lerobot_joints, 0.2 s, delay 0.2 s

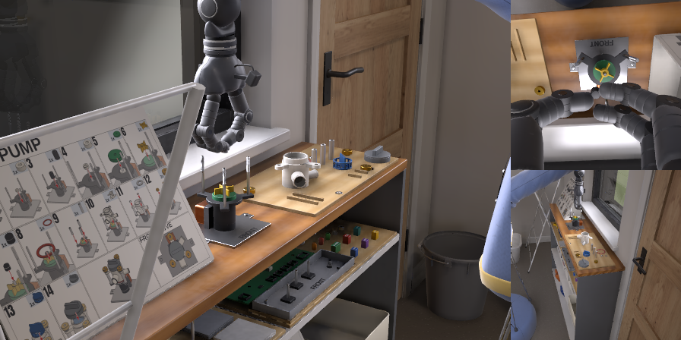R joints 120 3 -104 98 -74 28 100, 656 191 1018, 0 -1 -100, 8 100 -1, 2, tips 0 -15 159, 15 13 161, -15 8 159. Torso joints 579. Camera -175 1274 1427, 54 -78 -32, -82 -57 0
{"j1.pos": 120.3, "j2.pos": 2.6, "j3.pos": -104.0, "j4.pos": 98.5, "j5.pos": -73.7, "j6.pos": 27.9, "j7.pos": 100.5, "grip.pos": 2, "thumb_x.pos": 0.0, "thumb_y.pos": -14.6, "thumb_z.pos": 158.8, "index_x.pos": 15.2, "index_y.pos": 12.8, "index_z.pos": 161.0, "middle_x.pos": -15.2, "middle_y.pos": 7.5, "middle_z.pos": 159.1, "t1.pos": 579.0}

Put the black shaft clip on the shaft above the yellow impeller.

{"j1.pos": 120.4, "j2.pos": 0.2, "j3.pos": -108.8, "j4.pos": 99.6, "j5.pos": -66.8, "j6.pos": 26.9, "j7.pos": 104.5, "grip.pos": 0, "thumb_x.pos": 0.0, "thumb_y.pos": -11.8, "thumb_z.pos": 157.3, "index_x.pos": 15.2, "index_y.pos": 8.0, "index_z.pos": 159.0, "middle_x.pos": -15.2, "middle_y.pos": 8.3, "middle_z.pos": 159.3, "t1.pos": 579.6}
